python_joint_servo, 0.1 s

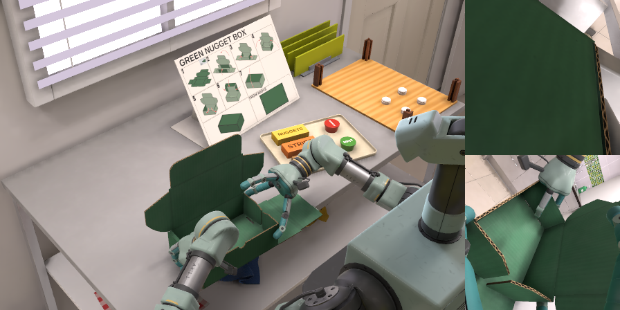R joints 32 26 -22 87 125 -88 22, 525 -64 100, 8 95 -30, 88 8 47, 142, tips 0 -92 140, 78 45 142, -84 48 138. L joints 48 30 -61 111 65 -114 66, 549 139 21, 52 1 -85, -71 55 -43, 6, tips 0 11 144, 13 -7 145, -8 -1 143. Torso joints 410. Base. Camera -269 710 1164, 58 -52 -63, -66 -75 0
right.servo_j([0.565, 0.446, -0.389, 1.524, 2.184, -1.531, 0.386])
right.gripper.move(0.142)
right.move_thumb(0.000, -0.092, 0.140)
right.move_index(0.078, 0.045, 0.142)
right.move_middle(-0.084, 0.048, 0.138)
left.servo_j([0.830, 0.523, -1.058, 1.943, 1.140, -1.983, 1.153])
left.gripper.move(0.006)
left.move_thumb(0.000, 0.011, 0.144)
left.move_index(0.013, -0.007, 0.145)
left.move_middle(-0.008, -0.001, 0.143)
torso.move(0.410)
base.move(0.000, 0.000, 0.000)

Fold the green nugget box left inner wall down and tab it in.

right.servo_j([0.564, 0.441, -0.387, 1.521, 2.184, -1.530, 0.378])
right.move_thumb(0.000, -0.090, 0.142)
right.move_index(0.077, 0.045, 0.142)
right.move_middle(-0.080, 0.045, 0.141)
left.servo_j([0.832, 0.520, -1.060, 1.920, 1.151, -1.966, 1.128])
left.gripper.move(0.000)
left.move_thumb(0.000, 0.007, 0.142)
left.move_index(0.004, -0.001, 0.141)
left.move_middle(-0.003, -0.002, 0.141)
